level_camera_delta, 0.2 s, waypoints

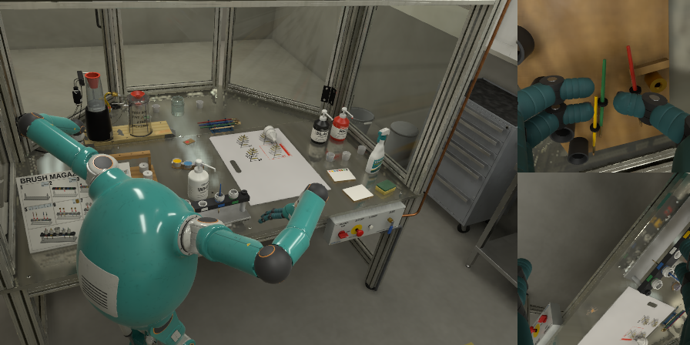R 180 991 1055, -31 91 26, -86 -39 34, 126, tips 0 -75 146, 12 74 147, -12 74 147. L -705 1239 1591, -8 99 -10, 5 -10 -99, 15, tips 0 16 129, 12 -15 131, -12 -15 131. Base. Camera 1334, 6 58 81, 99 -11 0

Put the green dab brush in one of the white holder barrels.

R500500500t500500500i500500500m500500500 L499502500500500500499t500500500i500500500m500500500 B500500500
